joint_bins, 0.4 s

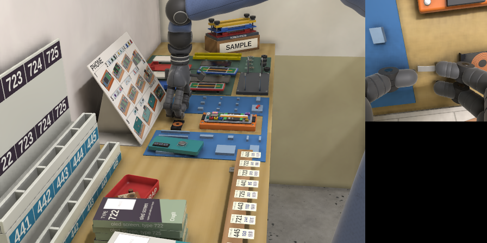R joints 107 29 -122 75 -68 21 22, 936 -269 3, 1 5 -100, -41 91 4, 23, tips 0 -23 158, 15 21 160, -15 22 160. Torso joints 550. Camera -144 774 657, 65 -64 -41, -71 -70 -4

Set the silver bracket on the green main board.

128 128 128 128 128 128 128 21 128 133 128 128 125 128 128 124 128 128
